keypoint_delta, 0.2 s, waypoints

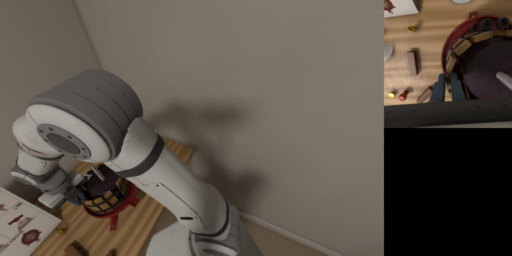R -416 568 213, 0 100 0, 40 0 92, 10. Base. Camera 765, 0 68 73, 100 0 0

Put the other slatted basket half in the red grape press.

R504499507505500508498501489 B501500500
